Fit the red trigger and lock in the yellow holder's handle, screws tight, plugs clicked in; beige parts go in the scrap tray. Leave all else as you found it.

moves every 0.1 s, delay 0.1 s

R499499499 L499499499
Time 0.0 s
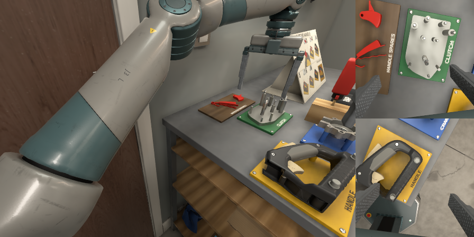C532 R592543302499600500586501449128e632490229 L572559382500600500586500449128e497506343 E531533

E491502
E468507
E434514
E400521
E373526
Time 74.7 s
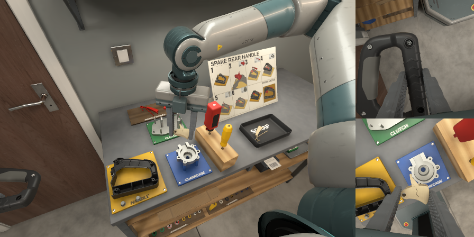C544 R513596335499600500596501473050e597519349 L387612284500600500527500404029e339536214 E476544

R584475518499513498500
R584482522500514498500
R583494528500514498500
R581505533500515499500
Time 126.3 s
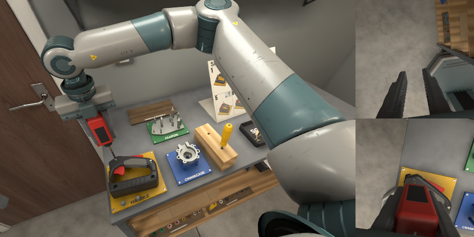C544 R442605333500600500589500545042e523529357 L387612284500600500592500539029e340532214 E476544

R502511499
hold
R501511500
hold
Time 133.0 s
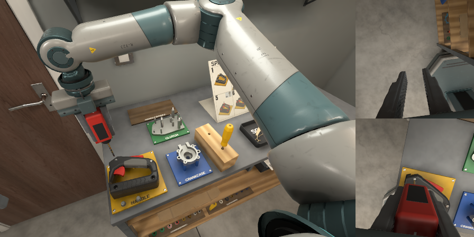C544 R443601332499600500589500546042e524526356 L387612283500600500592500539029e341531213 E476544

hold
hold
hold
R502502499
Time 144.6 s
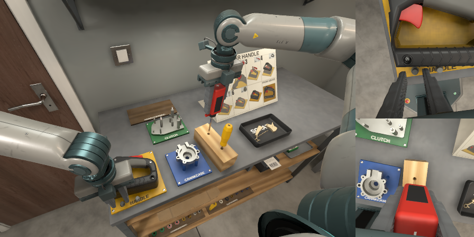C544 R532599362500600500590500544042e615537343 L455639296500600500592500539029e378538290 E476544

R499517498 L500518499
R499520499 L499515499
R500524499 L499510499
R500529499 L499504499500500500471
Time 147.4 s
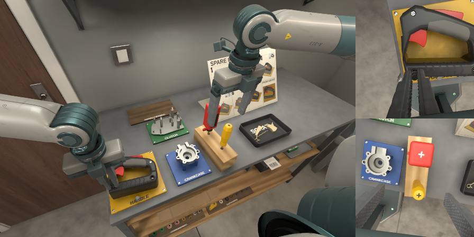C544 R542594340499600501590500543110e626536334 L450627305500600500592500539011e373529285 E476544

R519503461
R512502477498499499500
hold
R501500495
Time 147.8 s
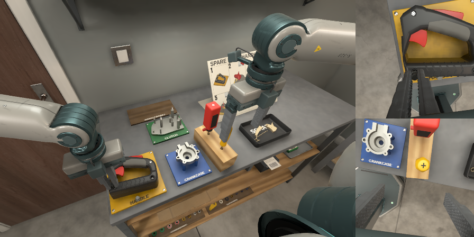C544 R547595331500600500590500544110e631538330 L450627305500600500592500539011e373529285 E476544

hold
hold
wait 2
L500503498
L501507498501500499500
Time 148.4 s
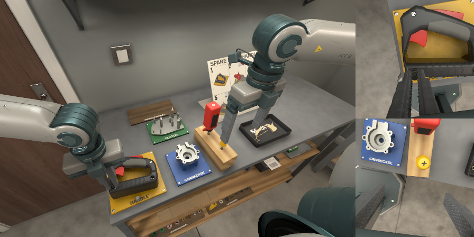C544 R547595330500600500590500544110e631538330 L450627305500600500592500539011e373529285 E476544

L501509498
L500509499
L500508499
L500507499
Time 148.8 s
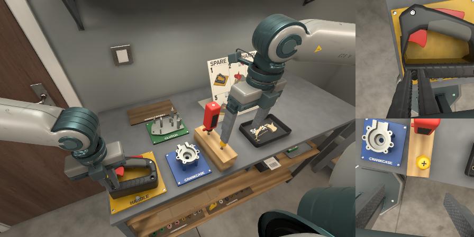C544 R547595330500600500590500544110e631538330 L450630305501600500592499539011e373532285 E476544

L499506498
L499507498
hold
hold
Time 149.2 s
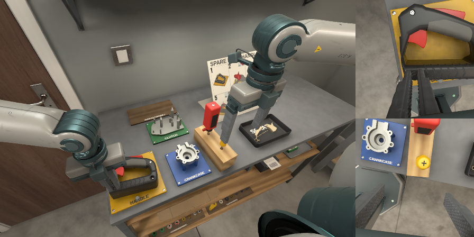C544 R547595330500600500590500544110e631538330 L450631305500600501592499538011e373532286 E476544

L499504498
L499500498
L499498498
L499497498
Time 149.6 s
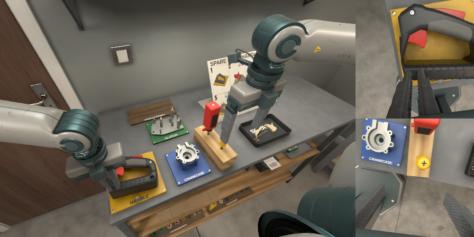C544 R547595330500600500590500544110e631538330 L450630305501600500592499539011e373532285 E476544

L499496498
hold
hold
L499496498500500500519
hold
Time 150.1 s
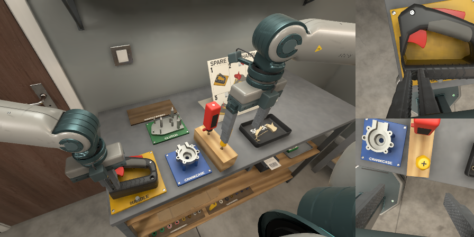C544 R547595330500600500590500544110e631538329 L450630305501600500592499539028e373532285 E476544

hold
hold
L500499499
L504492498
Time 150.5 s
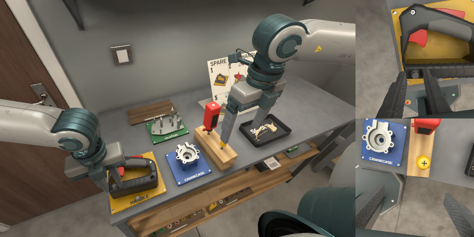C544 R547595330500600500590500544110e631538330 L450630305501600500592499539030e373531285 E476544

L510487496
L524490491
L537501486e533498526
L542517487
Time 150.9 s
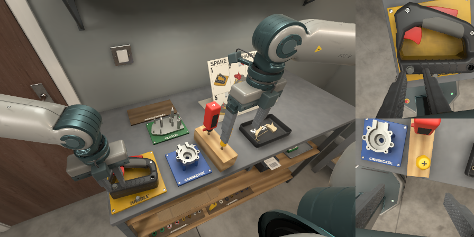C544 R547595330500600500590500544110e631538330 L456627303501600500592499539030e378529289 E476544

L539528491500499500500
L526532496500499500500
L514528498
L504519498
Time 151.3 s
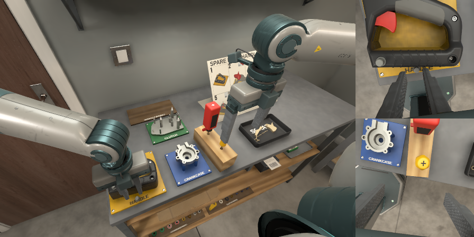C544 R547595330500600500590500544110e630538330 L466637301500600500592500539030e388536298 E476544

hold
hold
hold
hold
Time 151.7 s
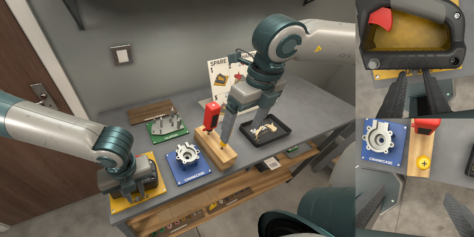C544 R547595330500600500590500544110e631538330 L467639301500600500592500539030e389538298 E476544

hold
L499507499
L499513498
L500517498
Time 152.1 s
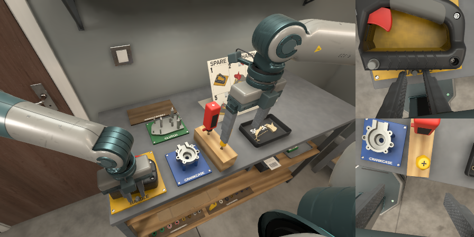C544 R547595330500600500590500544110e631538330 L467642301500600500592500539030e389540299 E476544

L500516499
L500510499
hold
hold
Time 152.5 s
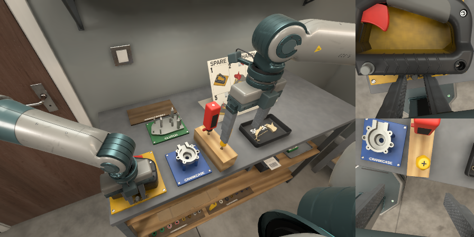C544 R547595330500600500590500544110e631538330 L467645301500600500592500539030e389543299 E476544

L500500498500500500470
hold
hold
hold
